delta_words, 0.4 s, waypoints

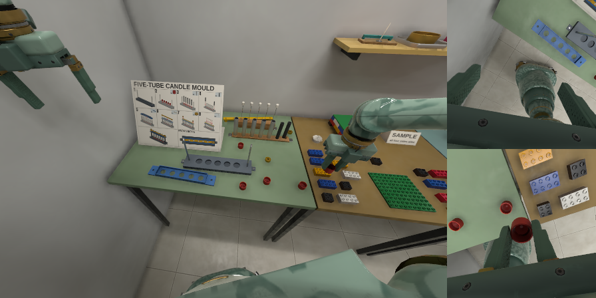R 369 419 299, 1 100 0, 97 -1 -26, 29. L -362 177 313, 0 100 0, 98 1 21, 110. Base. Camera 1378, 0 74 67, 100 0 0

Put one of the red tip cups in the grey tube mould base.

R right 4 down 22 near 13 cw 7 close 4 L right 0 B500500500
